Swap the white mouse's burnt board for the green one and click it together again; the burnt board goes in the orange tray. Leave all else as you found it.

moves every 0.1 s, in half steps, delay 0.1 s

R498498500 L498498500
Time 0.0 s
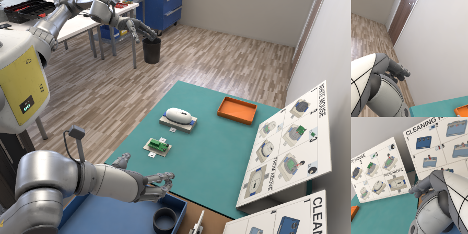C539 R491616346536550579586515451103t509490633i525612635m507613635r489613631e385639292 L473610531571548448447488416104t509510633i525388635m506387635r489387631e363599595

B501504494
B504514479
B508525462
B510531453
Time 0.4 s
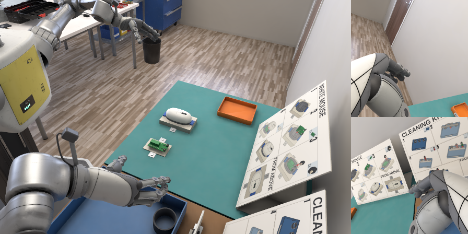C539 R488616342540550577584515447103t509490633i525612635m507613635r489613631e382638294 L478609528569548445443488418104t509510633i525388635m506387635r489387631e368599596

B509529455
B506521468
B502509486
hold
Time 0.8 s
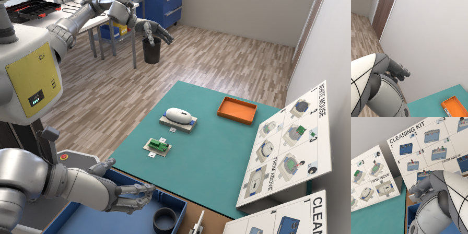C539 R481616339548550572577515438103t509490633i525612635m507613635r489613631e368639301 L493610525562548438434487426104t509510633i525388635m506387635r489387631e393599604

hold
hold
hold
hold
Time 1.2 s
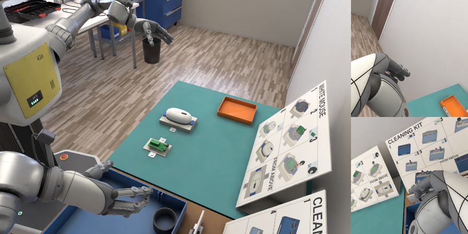C539 R481616338548550572577515438103t509490633i525612635m507613635r489613631e367638301 L492610523562548438435488425104t509510633i525388635m506387635r489387631e393599604

hold
hold
hold
Rr500498500
Rr499474500
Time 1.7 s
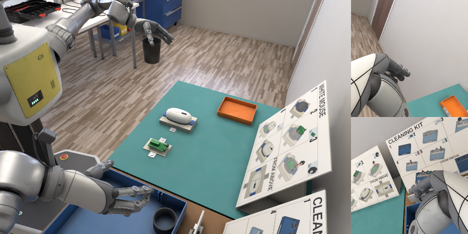C539 R481616338548550572577515438103t509490633i525612635m507613635r489613631e367638302 L492610524562548438435488425104t509510633i525388635m506387635r489387631e393599604

Ri501500500r499442481
Rr500439454
Rr501465447
Rr502489466
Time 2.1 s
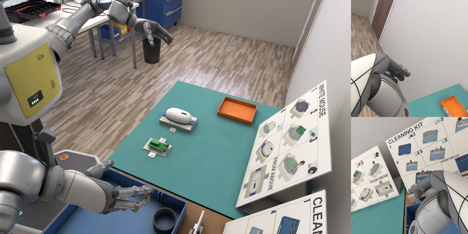C539 R481616338548550572577515438103t509490633i526612635m507613635r488547597e367638302 L492610524562548438435488425104t509510633i525388635m506387635r489387631e393599604

Rr501498488
Rr501499493
hold
Li498500500m499509500r500503500
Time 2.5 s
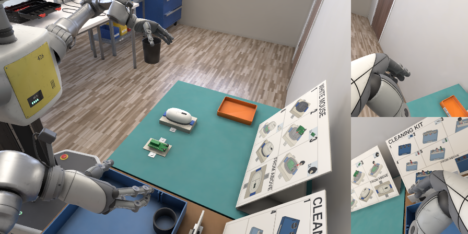C539 R481616338548550572577515438103t509490633i526612635m507613635r489543573e367638302 L492610524562548438435488425104t509510633i525388635m506387635r489387631e393599604

Li496500500m499532493r499527500
Li493500500m499556471r499558481
Li494500500m501549453r500561454
Lm503528456r501535447
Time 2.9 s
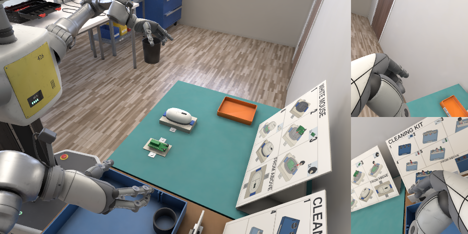C539 R481616338548550572577515438103t509490633i526612635m507613635r490543571e367638302 L492610524562548438435488425081t509510633i519388635m504437616r487436620e393599604

Lm502508476r501511466
Lm500502492r501502488
Lm500501498r501500494
Lm500500499
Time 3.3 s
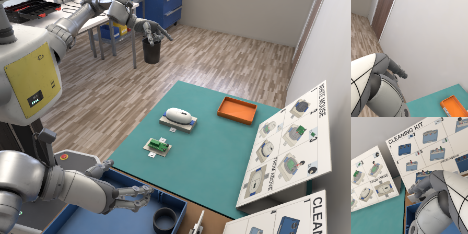C539 R481616338548550572577515438103t509490633i526612635m507613635r490543571e367638302 L492610524562548438435488425074t509510633i517388634m507453581r489458575e393599604

Lr500499497
hold
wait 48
R485494504510498503500t501505501i500496501m500497500 L498498502492502503500t501495501i500508501
R469488510521498509500t501508501i500493501m500493500 L500498504483504508500t501492501i499511501
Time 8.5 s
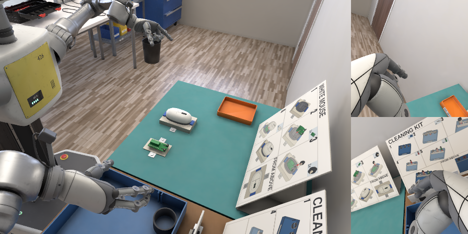C539 R481616338548550572577515438103t509490633i526612635m507613635r490543571e367638302 L492610524562548438435488425074t509510633i517388634m507453580r489456572e393599604

R456484515533496514500t502510500i500491500m500491500 L500498504474506513500t501490501i499512501
R449482520540496519500t502510500i500491499m500490500 L500498504468508518500t502490500i500510500
R441480525549498526500t502510500i500491499m500490500 L502500504461510522500t501491500i500510500
R436476533557498531500t501505500i500496500m500495500 L504500504455510525500t501491500i500510500
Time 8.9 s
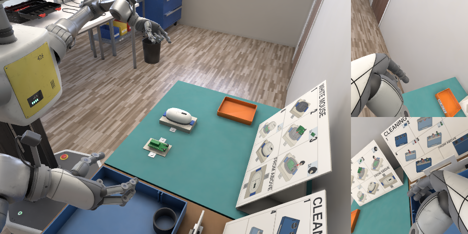C539 R472613341542537583576536445084t511502634i526601636m506603635r490543571e364639301 L492610524555541427434468432055t511498634i516403636m507453580r489456572e391603604

R435476539560500535500t501504500i500495500m500495500 L504502502450510530500t502491500i500510500
R439478541562504541500t500505500 L506502499448512534500t502491500i500511500e504518500
R447480544559506545500t501525498i499486500m500488499r500501498 L509504495445510536500t501491500i500511500
R454482547557506547500t500501500i500499500m500498500r500501500 L511504491447510538500t501491500i500511500
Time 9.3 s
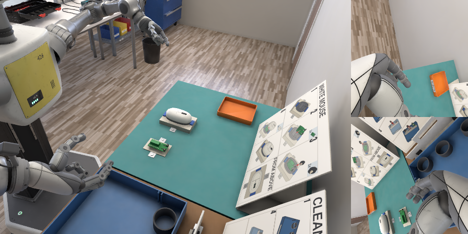C539 R458607349538508592560574468069t512509634i526594635m506595635r490543571e358640302 L493609523541522411441432456037t512487634i516416635m507453580r489456572e390609605

R462486550556508551500t499494500r500500501 L512508487449508540500t501492500i500511500
R470488551554512553500t498488500 L514510482449506542500t501493500i500506500
R478488552550514554500 L517510476449506542500t501492500i500505500e533514494
R484490554548514556500 L521512472451506543500t501490500i500504500
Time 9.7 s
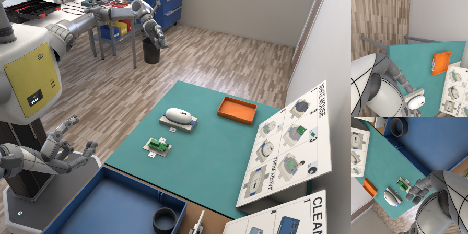C539 R451603360547486587525597502065t512511634i526592635m506593635r490543571e354638301 L496610520533496406465407492020t514477634i516429636m507453580r489456572e396613604

R492492555548514556500 L526516467452502547500t501495499i501507499
R499494556546514558500 L529516459454500549500t502477493i504525491m500500497r500500497
R507496557544516557500 L534520452456498549500t500499500i500499500m499500500r500500499
R513496558541518559500 L541524446458496549500t500498500i500499500
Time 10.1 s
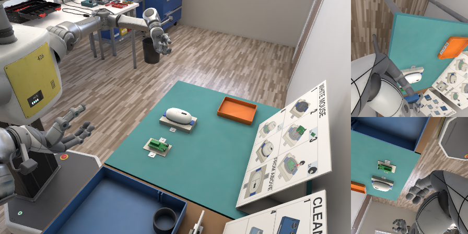C539 R450601371564482575485593535067t512509634i526593635m506593635r490543571e355632299 L502613513537473411499404528001t516464633i518441633m507453580r489456571e405617601

R519500559541518559500 L543526441462492552500t499506503i498488504m500500501r500500502
R525502559541518559500 L546528435465490554500r500500501
R533504560539518561500 L548530431467488557500
R541506561539520561500 L552532432471484557500t500501500
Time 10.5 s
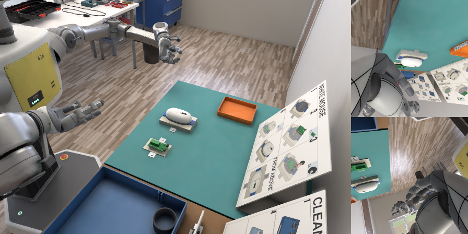C539 R455602384580494560456563564067t512509634i526593635m506593635r490543571e362624297 L513618501553466423531423556006t516465634i517435635m507453580r489456571e419626596

R547510564537522561500 L552532434477482560500i500499500
R551512564535522560500 L547530439483482560500
R557514563535522560500 L542526449489482563500
R563516564535524559500 L539522458495484564500
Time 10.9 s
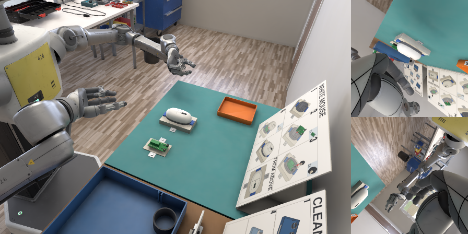C539 R466605397586519548449519584067t512509634i526593635m506593635r490543571e378617299 L526626487575481436551455573007t516466634i517433636m507453580r489456571e432630588

R567520564531526558500 L532518469499484560500
R571524565529526558500 L525514479503486557500
R573526567526526555500 L518510486508488555500
R575530565522528553500 L513506491510488554500
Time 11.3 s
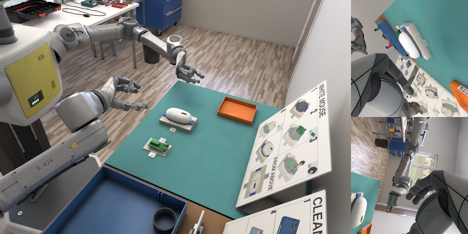C539 R481611410579546540467478592067t512509634i526593635m506593635r490543571e397610305 L535633480583516446556482581007t516466634i517433636m507453580r489456571e443618583

R575534563516530550500 L511506495512488552500
R575538565513532548500 L510504499514490550500
R575542565505532545500 L508502501518490552500
R571546565495532542500 L506502503518488552500
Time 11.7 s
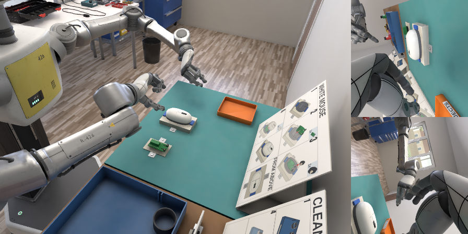C539 R497620425564570531500459591067t512509634i526593635m506593635r490543571e416594317 L538636479573551456553497585007t516466634i517433636m507453580r489456571e451602577

R562546560486530537500 L505500505518488548500
R550544552478528530500 L503500506519490545500
R539540545471522523500e551402635 L502498504518492536500
R526534535470516517500e538428625 L500498502513494530500
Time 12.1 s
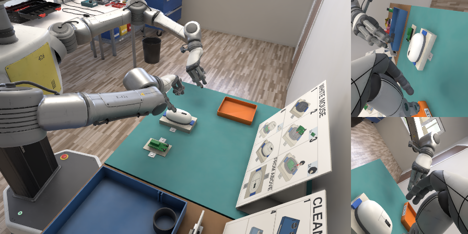C539 R511632437546588513530471591067t512509634i526593635m506593635r490543571e432569341 L539639481552580470546504589007t516466634i517433636m507453580r489456571e458592568

R515524524475512511500e525450600 L498498502510494521500
R506514515479508504500e516470570 L498498502508496515500
R501506506488504501500e509486539
L496500498502500502500
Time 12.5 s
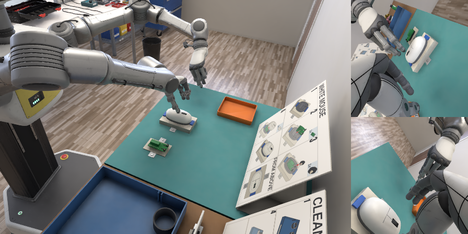C539 R515638442537592492540492591067t512509634i526593635m506593635r490543571e437557362 L539639483538590478541505591007t516466634i517433636m507453580r489456571e462588562

hold
L498498498
hold
hold
R494496497 L496496500
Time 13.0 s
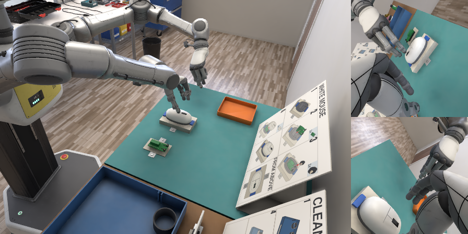C539 R515639443537592490541493591067t512509634i526593635m506593635r490543571e437556364 L539639482537591479541505591007t516466634i517433636m507453580r489456571e462588561

L494494497
hold
R496498500
hold
L498498500
R496504500
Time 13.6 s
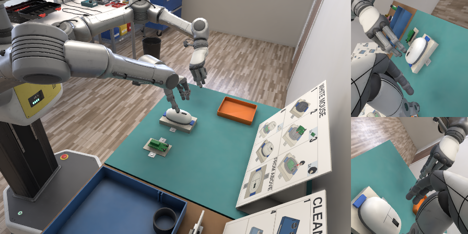C539 R514638442537592490541493591067t512509634i526593635m506593635r490543571e437555364 L538639482537591479541505591007t516466634i517433636m507453580r489456571e462588561

R494516501
R490530503
R490540503500502500500
R490542503
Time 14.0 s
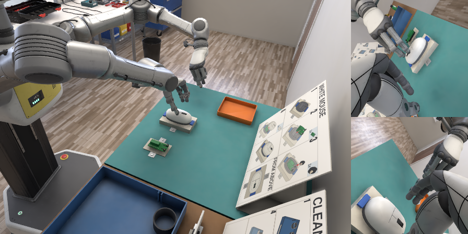C539 R513642443537592490541493591067t512509634i526593635m506593635r490543571e438556366 L538639482537591479541505591007t516466634i517433636m507453580r489456571e462588561

R492542501
R496536500
R496526498
R496512500
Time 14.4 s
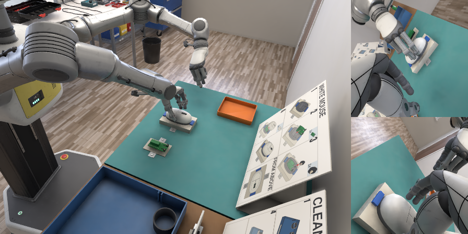C539 R513652443537592490542493591067t512509634i526593635m506593635r490543571e440557370 L538639482537591479541505591007t516466634i517433636m507453580r489456571e462588561

R496504500
hold
hold
Rt500503500i500498500m500498500
Rt501506500i500494500m500495500
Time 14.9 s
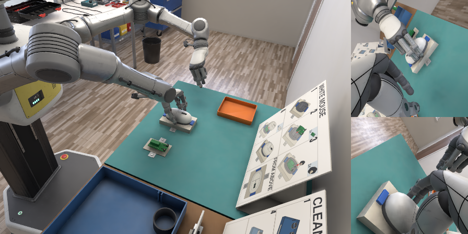C539 R512654443537592490542493591067t512509634i526593635m506593635r490543571e441558371 L538639482537591479541505591007t516466634i517433636m507453580r489456571e462588561

Rt501509500i500491500m500492500
Rt502510500i500490500m500490500
Rt500499500i500490500m500489500
Rt500509499i499495500m500496499
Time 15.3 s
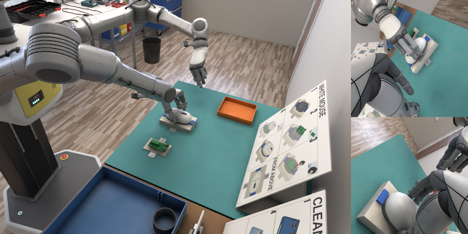C539 R512654443537592490542493591053t513515634i526584635m506585636r490543571e441558371 L538639482537591479541505591007t516466634i517433636m507453580r489456571e462588561

Rt503535492i498485497m500486495r500500497
Rt507556479i497475493m499476491
Rt508560474i497470491m499472489r500500497
Rt508560472i497467490m499469488r500500497
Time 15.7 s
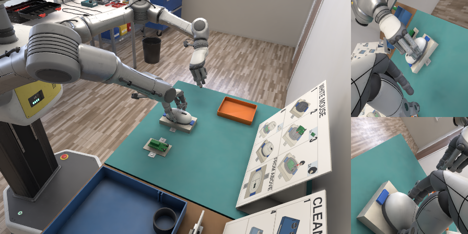C539 R512654443537592490542493591050t513517634i525583635m506584635r490543569e441558371 L538639482537591479541505591007t516466634i517433636m507453580r489456571e462588561

Rt508560472r500500497
Rt508560472r500500497
Rt508560472r500500497
Rt508560472r500501497
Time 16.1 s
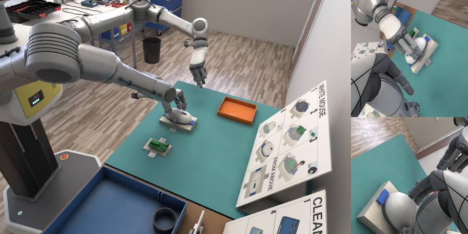C539 R512654443537592489542494591050t513517634i525583635m506584635r490543565e441558371 L538639482537591479541505591007t516466634i517433636m507453580r489456571e462588561

R498494500t508560472r500501497
R498490500t508560472
R498486500t508560472r499501498
R498480500t508560472
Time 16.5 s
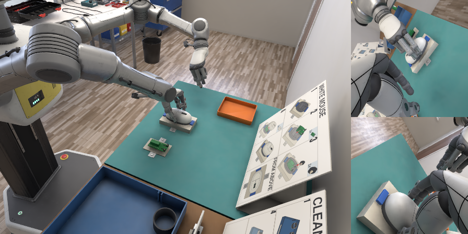C539 R512653443537592489542494591050t513517634i525583635m506584635r490544561e440558371 L538639482537591479541505591007t516466634i517433636m507453580r489456571e462588561

R496478498t508560472r500502499
R496486498t508560472
R498484500t508560472i498467490r500501500
R498478500t507560472
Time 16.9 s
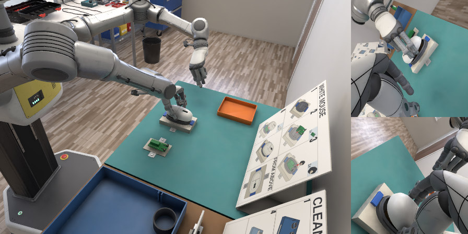C539 R513650443537592490542493591050t513517634i524583635m506584635r489546560e439556369 L538639482537591479541505591007t516466634i517433636m507453580r489456571e462588562

R496472500t507560472
R496470498t507560472
R496470498t507560472
R498476500t507560472
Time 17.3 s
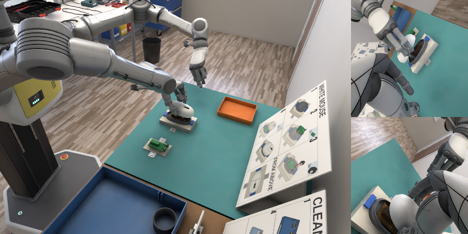C539 R512644443537592490542493591050t513517634i526583635m506584635r489547560e438554368 L538639482537591479541505591007t516466634i517433636m507453580r489456571e462588561

R498486500t507560472
Rt507560472
Rt507560472
Rt507560472
R496498496t506558474i497469491m500471489 L496498496
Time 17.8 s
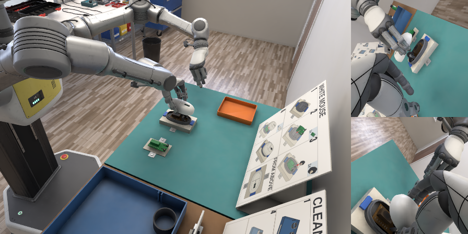C539 R513642443537592490542493591050t513517634i526583635m506584635r489547560e437553367 L538639482537591479541505591007t516466634i517433636m507453580r489456571e462588561

R498498482t505551480i498473493m500474491 L490498485
R500500466t503544485i498477494m499478493r500501499 L483496472
R502500446t502537490i498481496m499482495 L477496457
R504502430t501532492i498484497m499484496 L470496444
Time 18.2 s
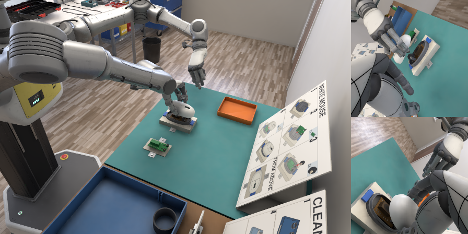C539 R513642438537592490542493591050t513517634i526583635m507584635r489547560e436554363 L536639478537591479541505591007t516466634i517433636m507453580r489456571e463587561

R506502414t501530493i498485497m500486496r500499500 L462496431
R507504402t500528494i499487498m499487497 L457498420
R508508396t500526495 L456496414
R512512397t500525495i499488498m499488497 L454496414e519484462
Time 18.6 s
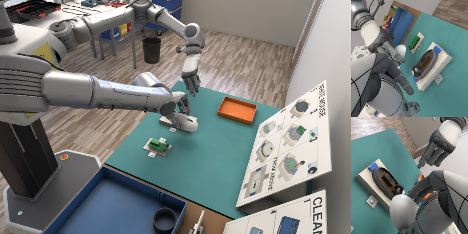C539 R515643419537592490542493591051t513516634i526583635m507584635r489547560e432562347 L528639463537591479541504591007t516466634i517433636m507453580r489456571e465586557

R514514401t500525495 L455498420500502500500
R513518409t500524495m500489497 L460498429
R513518425t500524496 L467502440
R511516441t500524496i499489498 L475506455
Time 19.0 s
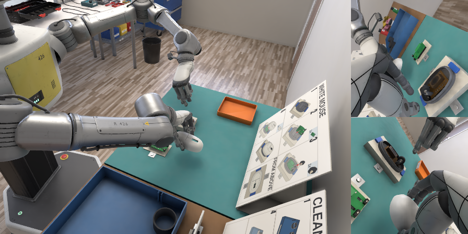C539 R519647398537592490542493591051t513516634i526583635m507584635r489546560e426574331 L520639446537591479541504591007t516466634i517433636m507453580r489456571e468582550

R507512459t500523496 L483512474
R503506474t500524496m499490498 L491516489
R501502488t500524496
Rt500523496 L498502502
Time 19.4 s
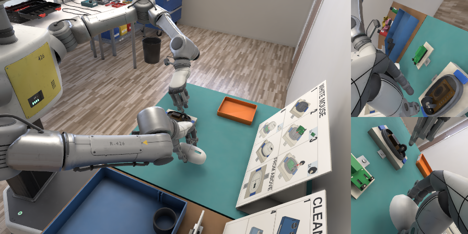C539 R520649390537592490542493591051t513515634i526583635m507584635r489546560e424581326 L517642440537591479542504591007t516466634i517433636m507453580r489456571e470582546

Rt500523496
Rt500523496
R498498500t500523496
Rt501523496
Rt501523496
Rt501523496 L500500502
Rt501523496
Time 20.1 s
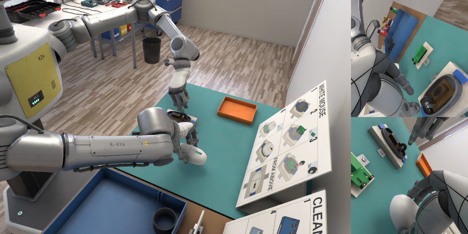C539 R521649390537592490542493591051t513516634i526583635m507584635r489546560e424581326 L517642440537591479542504591007t516466634i517433636m507453580r489456571e470582546

Rt501523496
Rt501523496
Rt501523496
Rt501523496 L498504500500500498500
Rt501523496 L498516500
Rt501523496 L498524500
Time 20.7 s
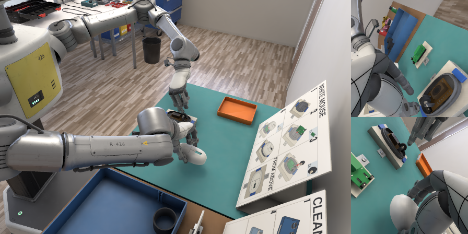C539 R521649390537592490542493591051t513516634i526583635m507584635r489546560e424581326 L518643441537590479542504591007t516466634i517433636m507453580r489456571e470583546

Rt501523496 L498524500
Rt501523496 L496516500
Rt501523496
Rt501523496
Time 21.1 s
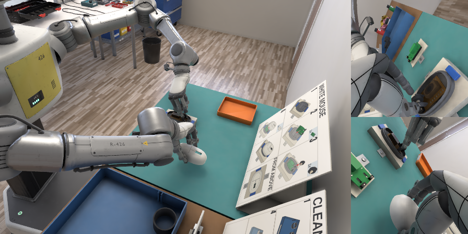C539 R521649390537592490542493591051t513516634i526583635m507584635r489546560e424581326 L518648441537590479542504591007t516466634i517433636m507453580r489456571e471585546

Rt501523496 L498498502
Rt501523496
Rt501523496 L498498500500498500500t501496500i500504500
Rt501523496 Lt501495500i500506500
Rt501523496 Lt501495500i501506500
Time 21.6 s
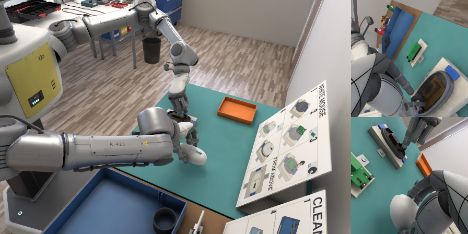C539 R521649390537592490542493591051t513516634i526583635m507584635r489546560e424581326 L518648441537590479541504591006t516465634i517434636m507453580r489456571e471585546

Rt501523496i498489498 Lt501495500i501506500
Rt501523496 Lt501495500i501506500
Rt501523496 Lt500499500
Rt501523496 Lt501495498i501506497r500500499
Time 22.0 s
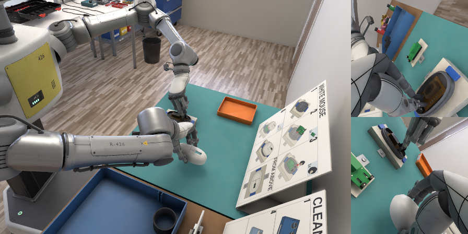C539 R521649390537592490542493591051t513516634i526583635m506584635r489546560e424581326 L517648441537590479541504591000t517461635i518440637m507453580r489456571e471585546

Rt501523496 Lt501491497i502510496m500500496r500500497
Rt501523496 Lt501493498i501505498r500500497
Rt501523496 Lt500495498i500504498r500500497
Rt501523496 Lm500500497r500500497
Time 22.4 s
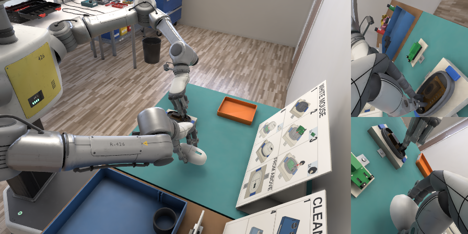C539 R521649390537592490542493591051t513516634i526583635m506584635r489546560e424581326 L518648441537590479541504591000t517460635i518441636m507453577r489456569e471585546

Rt501523496 Lm500500497r500499497
Rt501523496 Li501505499
Rt501523496 L498494500
Rt501523496 L498486500
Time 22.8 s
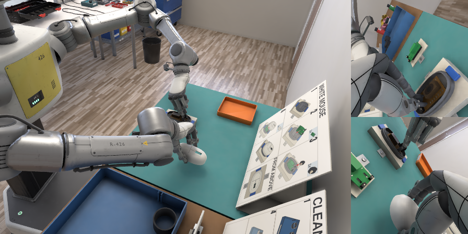C539 R521649390537592490542493591051t513516634i526583635m506584635r489546560e424581326 L517648441537590479541504591000t517460634i517441636m507453574r489456565e471585546

Rt501523496 L498476500
Rt501523496 L498468502
Rt501523496 L503470510
Rt501523496 L511478525
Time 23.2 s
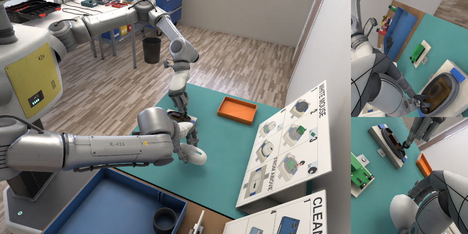C539 R521649390537592490542493591051t513516634i526583635m506584635r489546560e424581326 L517643441537590479541504591000t517460634i518441636m507453573r489455565e470583546

Rt501523496 L521494547
Rt501523496 L529512564498498500500
Rt501523496 L530526570498496500500
Rt501523496 L528538568500496500500
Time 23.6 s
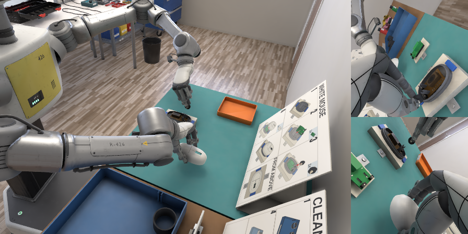C539 R521649390537592490542493591051t513516634i526583635m506584635r489546560e424581326 L522642450537590479540505591000t517460634i518441636m507453573r489455565e468584552

Rt501523496 L524544553
Rt501523496 L514546532
Rt501523496 L506540515
Rt501523496 L501530506
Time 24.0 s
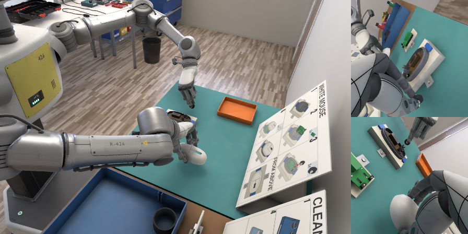C539 R521649390537592490542493591051t513516634i526583635m506584635r489546560e424581326 L527652461538590479539505592000t517460634i518441636m507453573r489455565e466591557

Rt501523496 L498516502
Rt501523496
Rt501523496
Rt501523496
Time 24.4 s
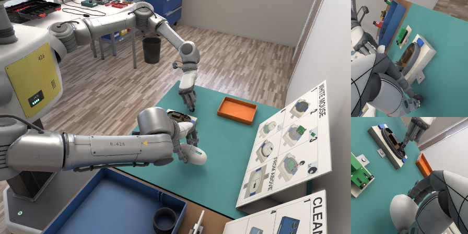C539 R521649390537592490542493591051t513516634i526583635m506584635r489546560e424581326 L528656462538590479539505592000t517460634i518441636m507453573r489455565e466594558

Rt501523496
Rt501523496 Lt500498499i500503499
Rt501523496 Lt500501500i500501500
Rt501523496 Li500499500
Rt501523496 Li500499500
Rt501523496 Lt500501500i500498500
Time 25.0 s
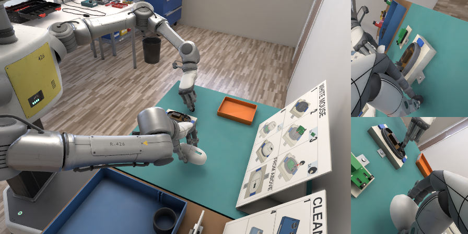C539 R521649390537592490542493591051t513516634i526583635m506584635r489546560e424581326 L528656462538590480539505592000t517462634i518440636m507453573r489455565e466594557

Rt501523496
Rt501523496 Lt499505500i499495500
Rt501523496 Lt499507500i499491500m500500502r500501503
Rt501523496 Lt499505500r500501505
